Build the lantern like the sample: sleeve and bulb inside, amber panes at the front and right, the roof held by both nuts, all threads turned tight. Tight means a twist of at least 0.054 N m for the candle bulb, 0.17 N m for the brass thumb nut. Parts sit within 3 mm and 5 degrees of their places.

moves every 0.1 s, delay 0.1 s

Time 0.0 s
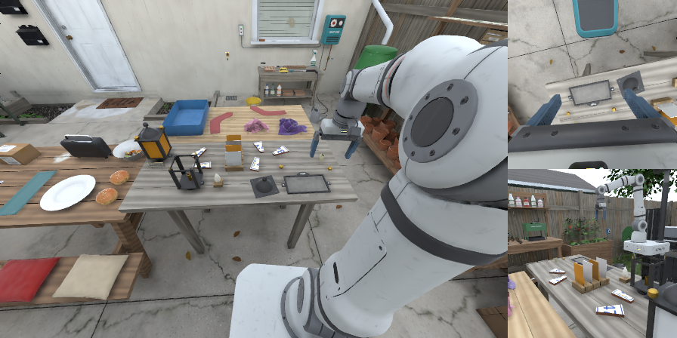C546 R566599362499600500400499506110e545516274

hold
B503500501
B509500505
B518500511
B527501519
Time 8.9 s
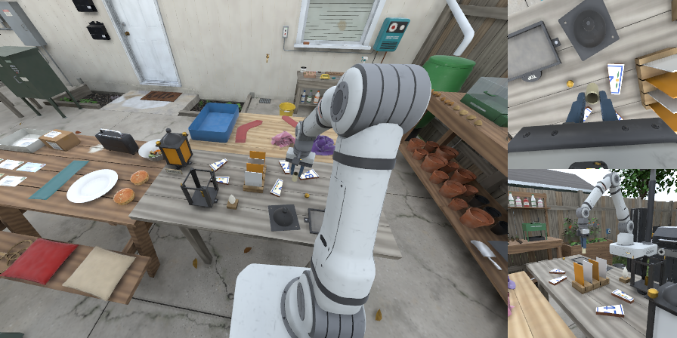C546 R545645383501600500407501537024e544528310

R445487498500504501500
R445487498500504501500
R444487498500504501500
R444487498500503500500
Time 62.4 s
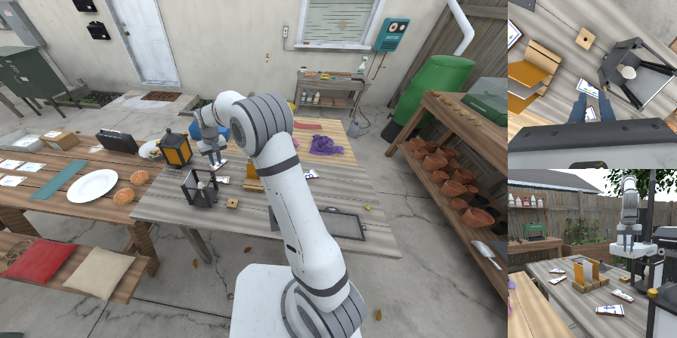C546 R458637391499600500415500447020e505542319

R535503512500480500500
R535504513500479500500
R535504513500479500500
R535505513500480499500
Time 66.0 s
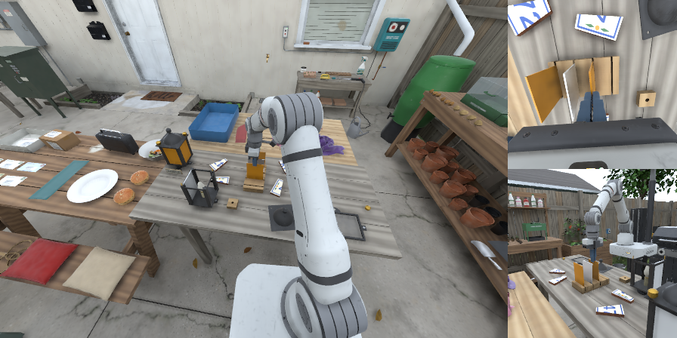C546 R501656407500600500486500401002e522547332

R500471500
R500459500
R500449500
R499445499
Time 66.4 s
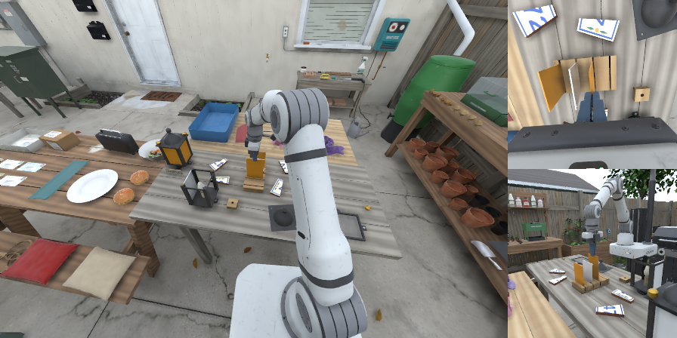C546 R501645407500600500486500401002e524543328

R496444497
R491446493
R480453486500500501500
R469462479
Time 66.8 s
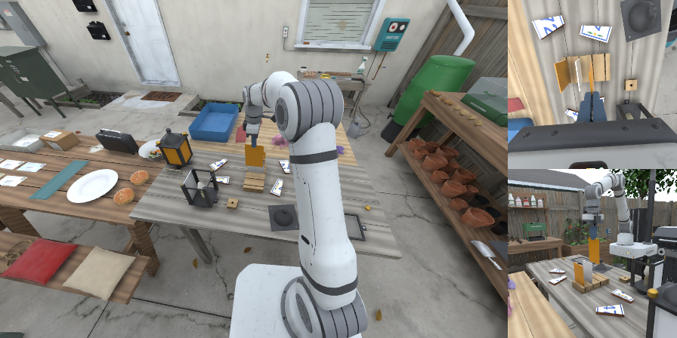C546 R499624407500600500486500401002e525536320

R460472473500500502500
R456480470
R455485469500500502500
R455487469500500502500
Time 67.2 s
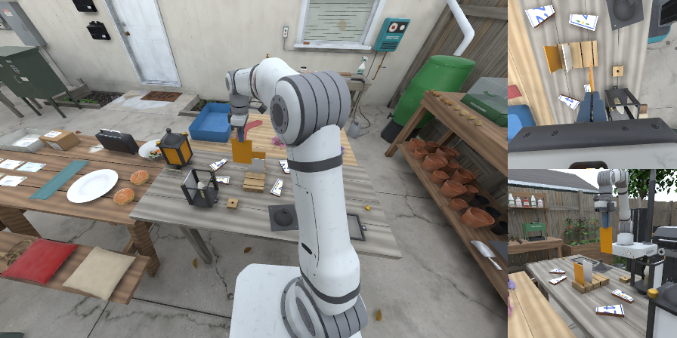C546 R484609395498600500487500401002e521531311

R454489468500500502500
R454491468500500503500
R453494468
R453496468500500502500
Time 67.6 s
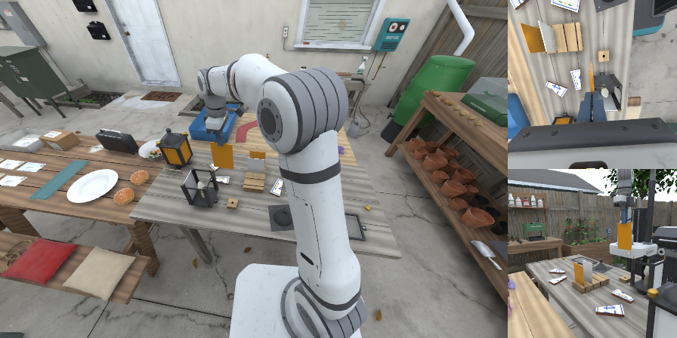C546 R464604382495600501487500401002e516528304

R453498468501500502500
R454501468501500503500
R461509472
R469516479500500502500
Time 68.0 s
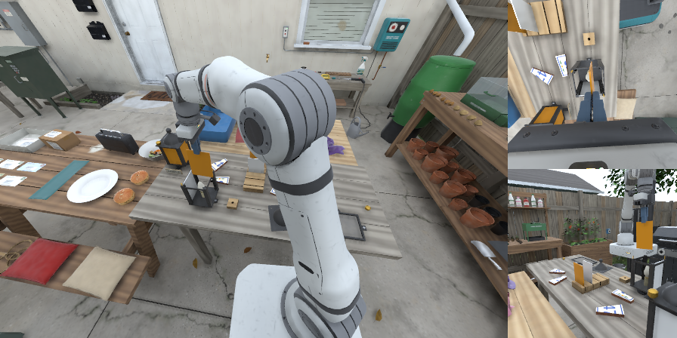C546 R447603370493600502486501401002e510528298

R482519489
R493516496
R500509499
hold
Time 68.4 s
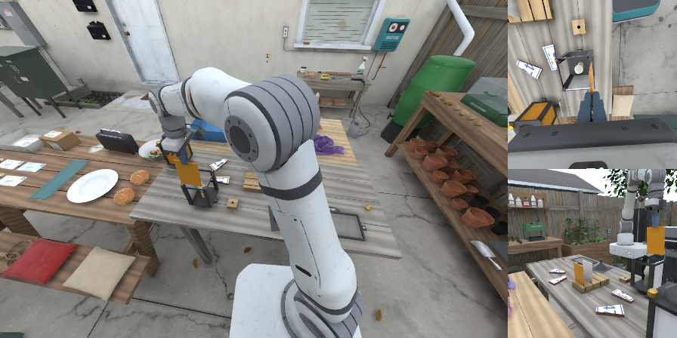C546 R436610362491600502486500401002e506529297

hold
R500499500
hold
R500501500
R500503501500499499500
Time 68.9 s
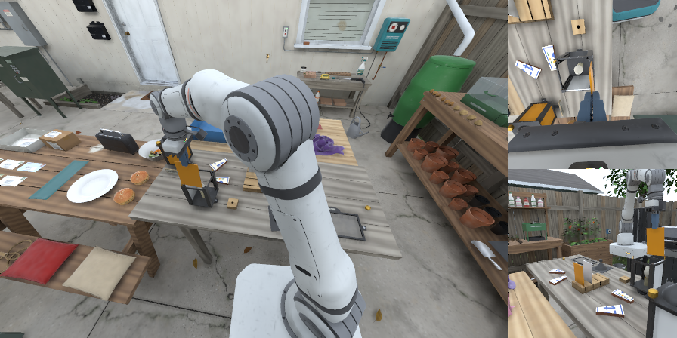C546 R436611362491600502486500401002e506529297

R500505501
R501505501500498499500
R502505501
R502504500500500500500
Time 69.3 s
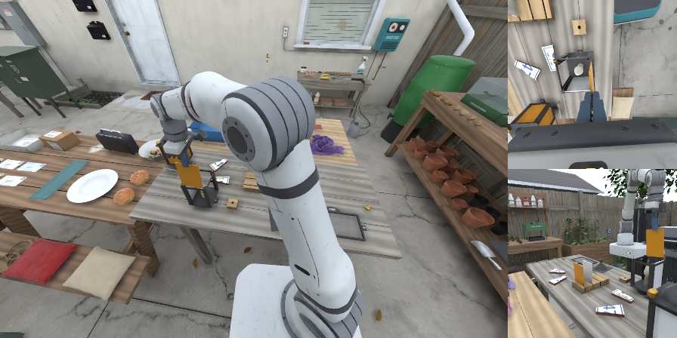C546 R437613362492600501489501401002e506529298

R501504500500501500500
R500504500500502499500
R499505501
R498505501499501498500
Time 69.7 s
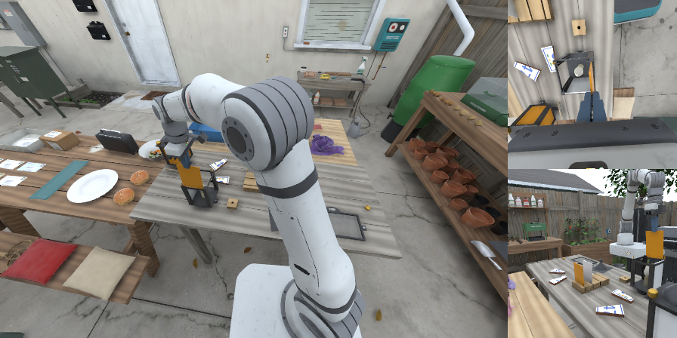C546 R437615362492600502487501401002e505530299

R497505500499500497500
R498504500500500498500
hold
hold
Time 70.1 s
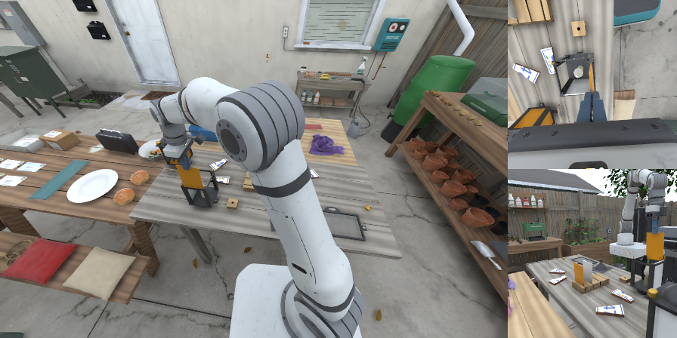C546 R436617362495600501486500401002e503531300

hold
R500501500
R498506500500500498500
R496513500500500497500
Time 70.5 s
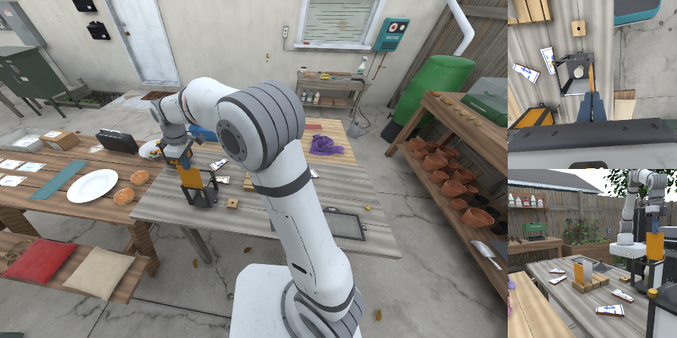C546 R436617363495600501486500401002e503531300

R495525500499500496500
R496535500499500497500
R497543500500500498500
R498546500500500499500
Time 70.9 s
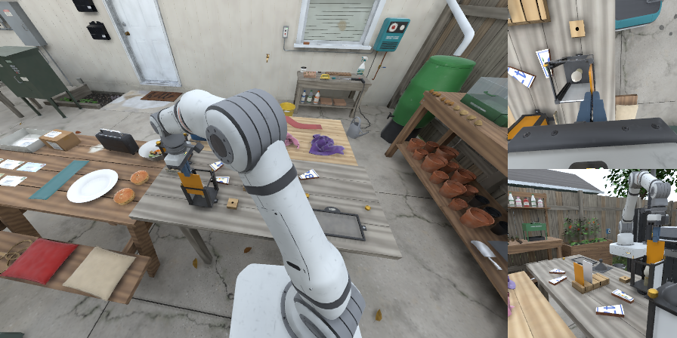C546 R434629363500600500486500401002e499535303

R499540499
R500531500
R500519500
R500512500
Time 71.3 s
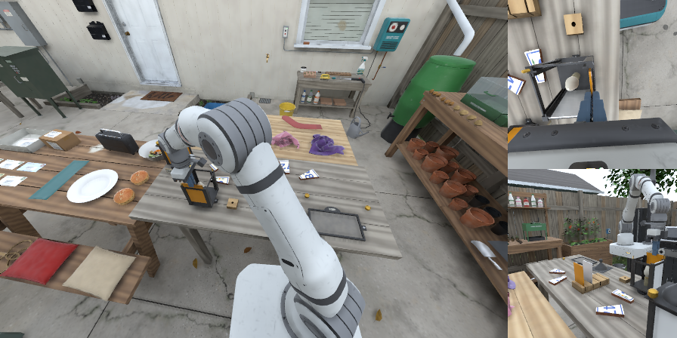C546 R434645363501600500486500401002e494540307

R500505500
hold
hold
R500500500500500500513
hold
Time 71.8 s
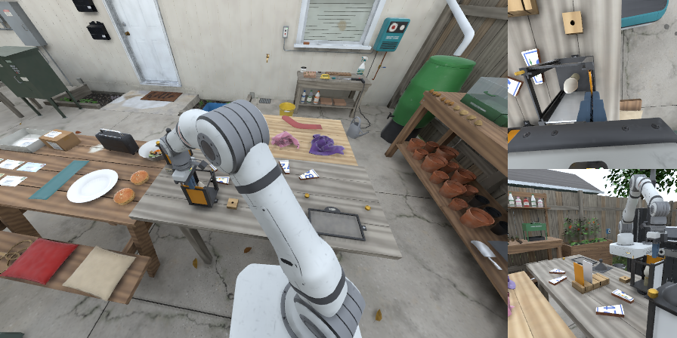C546 R434647363500600500486500401002e493541308

hold
hold
R500498499
R500493500
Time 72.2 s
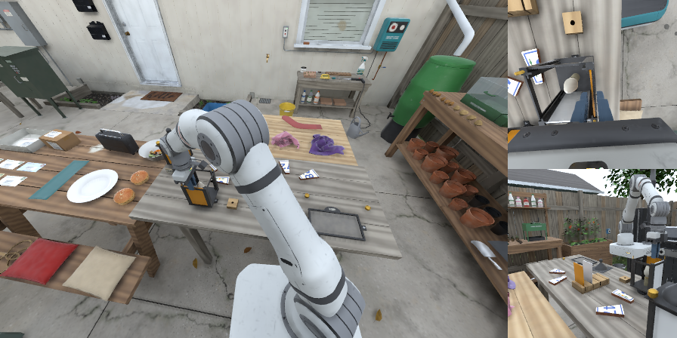C546 R434647363500600500486500401015e493541308

R501486501500500500505
R509478507
R520474515
R533482525
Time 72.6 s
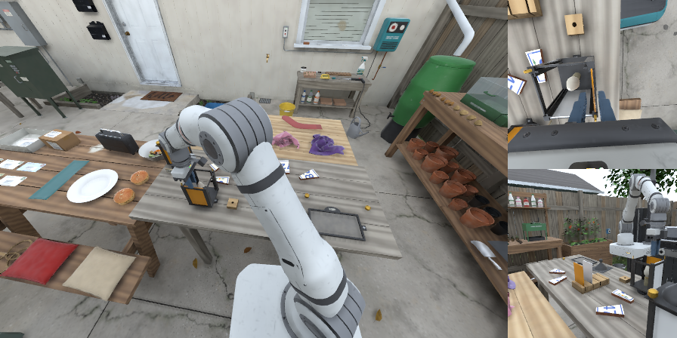C546 R435641364500600500486500401020e495539307

R541493531
R545500534
R545501535
R545501535
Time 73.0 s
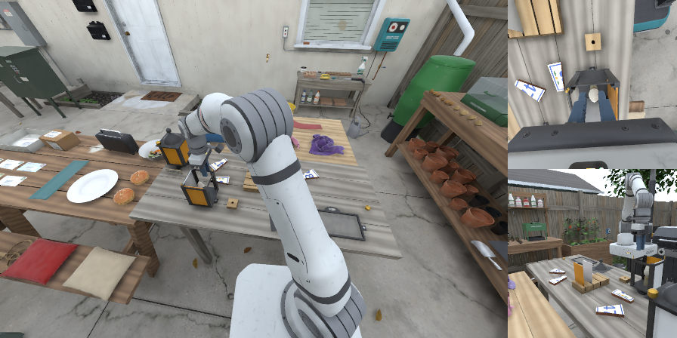C546 R450637376500600500486500401020e503537311

R545502535
R545504534
R545506534
R544507534
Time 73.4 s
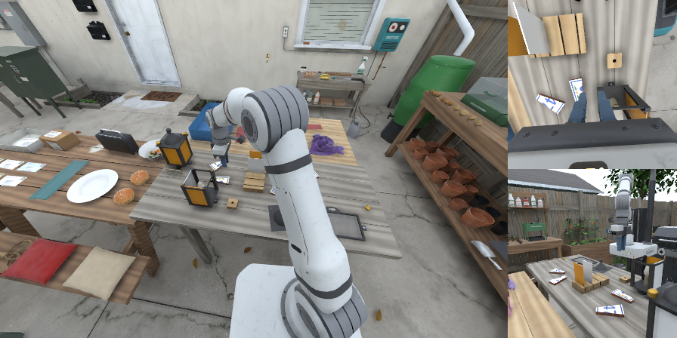C546 R469638391500600500486500401020e511539318

R544508534
R544508534
R544509534
R540510531500499500500
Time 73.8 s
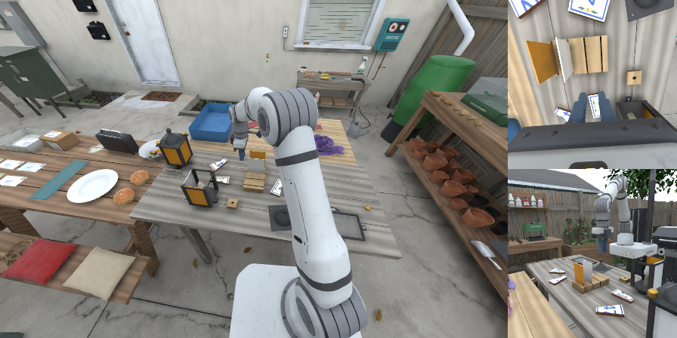C546 R488641406500600500486500401020e518543327

R534513526
R522514516
R510513507
R501508502
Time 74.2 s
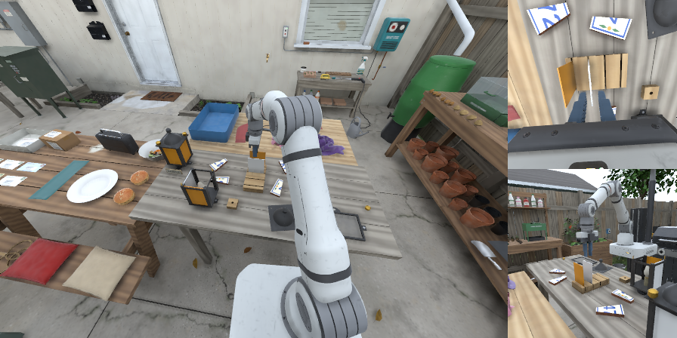C546 R501646416500600500487500401020e523549335

hold
hold
hold
hold
hold
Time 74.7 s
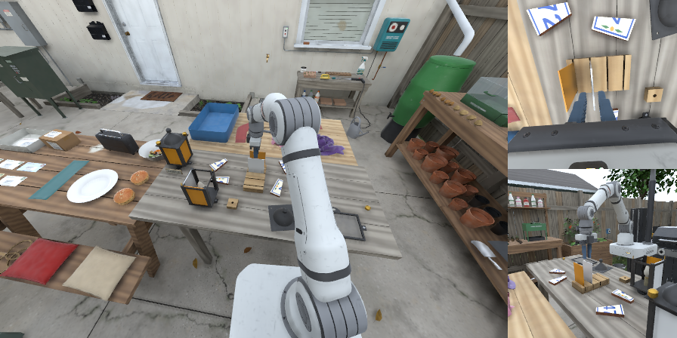C546 R502649417500600500487500401020e523550336

R500500499
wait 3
R500506500500501500500
R500512499
R501516499
R500514500
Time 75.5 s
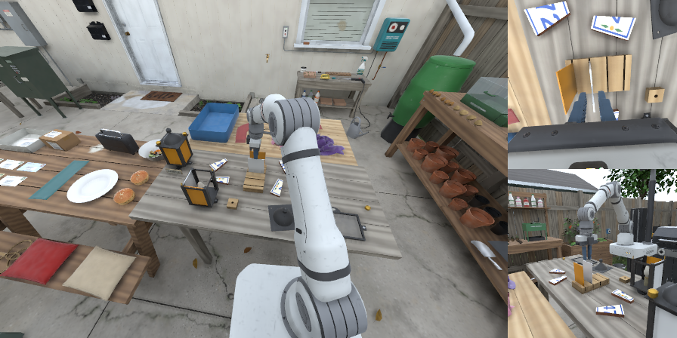C546 R502651417500600500486500401020e523551336

R500508500
R500503500
hold
R500500500500500500480
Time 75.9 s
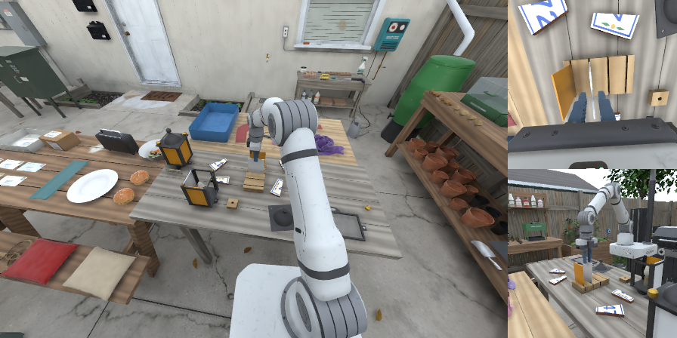C546 R502655417500600500486500401020e523553337

R500499500
hold
hold
hold
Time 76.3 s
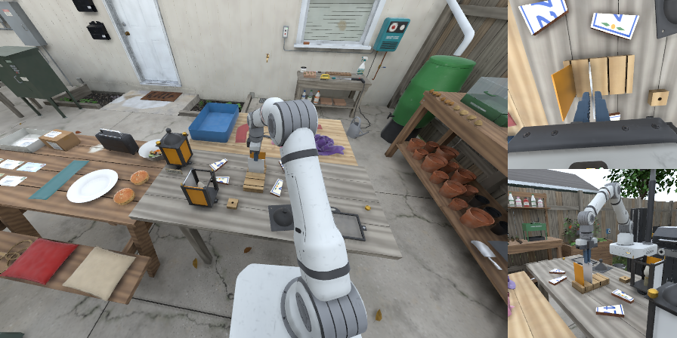C546 R502655417500600500486500401004e523553338

hold
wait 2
R500493500
R500485500
R500471500
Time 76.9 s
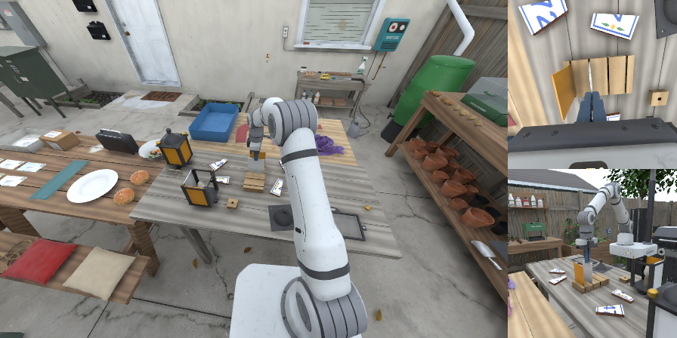C546 R502654417500600500486500401002e523552337

R500458499
R500448499
R499444499
R495444498
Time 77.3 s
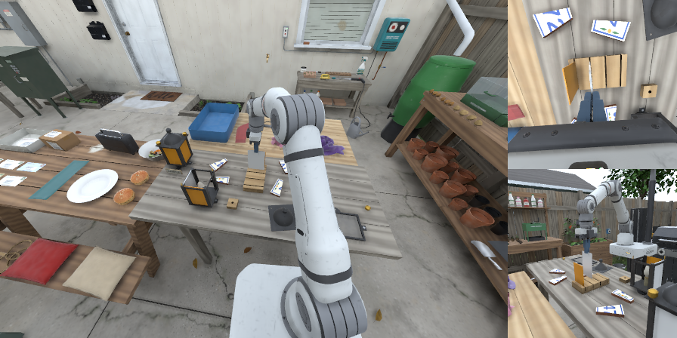C546 R502638417500600500486500401002e524547333

R488446495
R475454489500501501500
R463464483500501502500
R455474480500500502500
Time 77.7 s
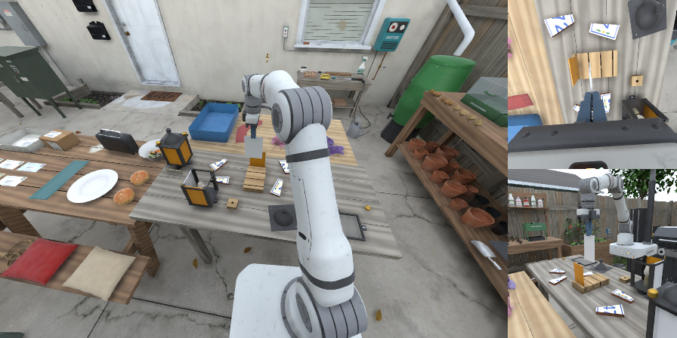C546 R498618416500600500486500401002e523541327

R451481478500499502500
R449485478500500503500
R449486478500500503500
R449488477500500503500
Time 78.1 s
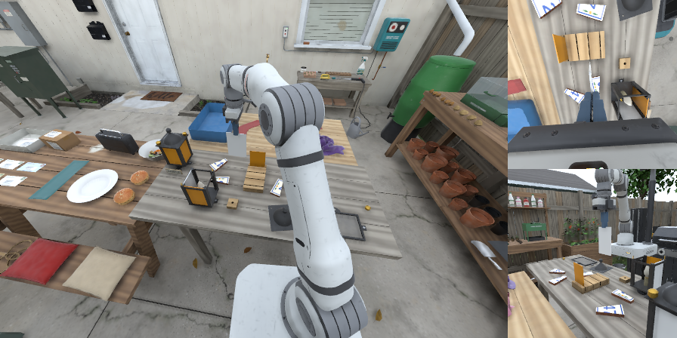C546 R480608407497600500486500401002e517538321

R448491477
R447495477501500502500
R448499478501499503500
R455507480500499503500
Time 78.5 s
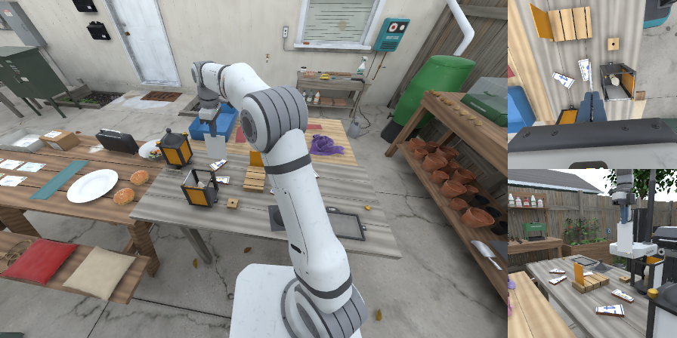C546 R455603396494600501486500401002e508538316

R465515484500500502500
R479519491
R492516496
R500509499
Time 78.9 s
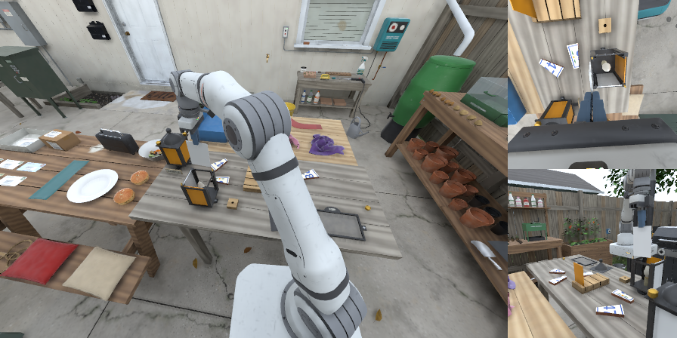C546 R440608389491600501486500401002e502540315

hold
hold
R500499500
hold
hold
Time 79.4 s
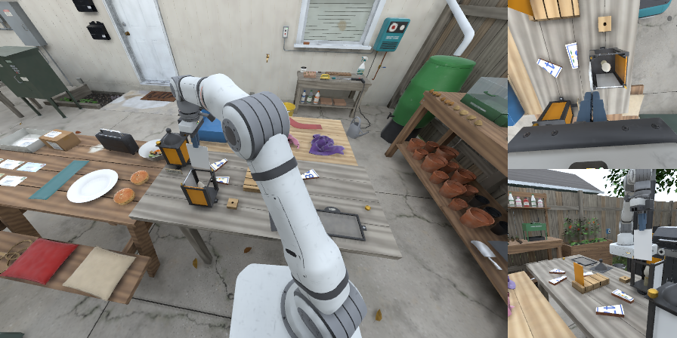C546 R440611388491600501486500401002e502540315

R500501500499500500500
R501502500498501500500
R501504499498501500500
R501505499499501500500
R502505498499501500500
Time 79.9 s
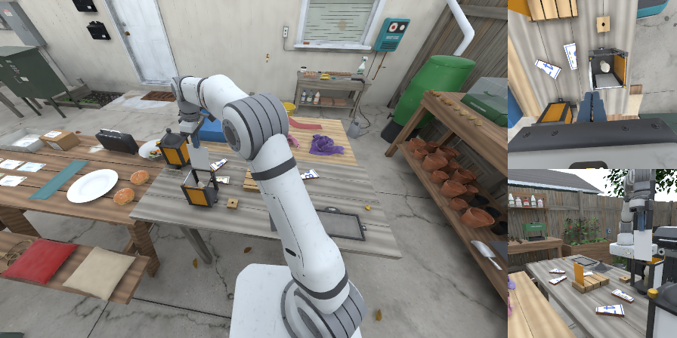C546 R440612388491600499486498401002e502541315

R502505499
R501505499500500500500
R500505499500499499500
R499504499500498499500
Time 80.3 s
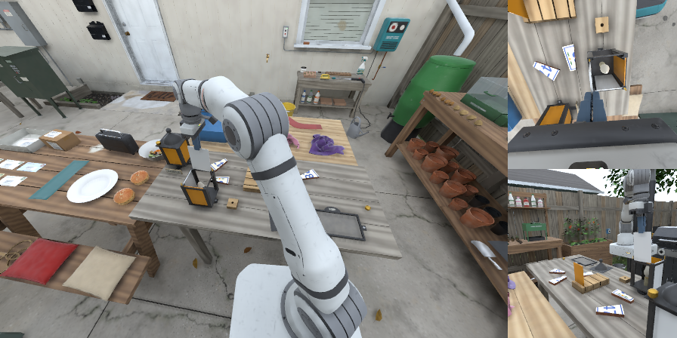C546 R440614388491600498485497401002e502541316

R498504500500498498500
R497505501
R497504501500500498500
R499502500
